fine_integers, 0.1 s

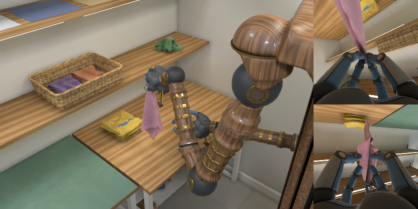R 587 -34 256, 94 28 -18, -8 72 69, 41, tips 0 -30 179, 30 0 179, 0 30 179, -30 0 179. L 709 27 474, 80 -29 -53, 10 93 -36, 0, tips 0 11 180, 14 -2 179, 3 -9 182, -10 2 181. Base. Camera -220 915 1196, 59 -59 -55, -72 -70 -3
58715,-3446,25637,4415,17645,7744,4053,0,-3031,17905,2969,-4,17888,-20,2982,17903,-2981,-39,17858,70918,2656,47371,-982,21587,-4592,4,0,1083,18044,1367,-186,17936,264,-882,18187,-1025,192,18077,0,0,0

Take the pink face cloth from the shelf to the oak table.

58779,-1693,24972,4349,17558,7835,4080,0,-3059,17910,2998,-21,17873,38,3013,17877,-3051,-18,17859,70912,2658,47378,-974,21585,-4586,0,0,-2415,15357,-3063,-40,14227,-15,4109,13968,3534,32,13928,-25,3,3
